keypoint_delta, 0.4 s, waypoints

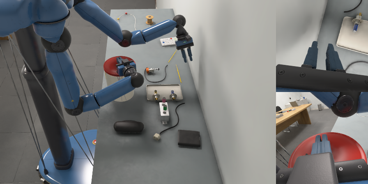R -105 856 1247, -42 9 90, 90 0 43, 3. L 289 910 1330, 27 88 -40, -96 24 -12, 23. Base. Camera 1096, 0 66 75, 100 0 0

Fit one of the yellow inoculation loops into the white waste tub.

R500508499482501492519501509 L500500500 B500500500
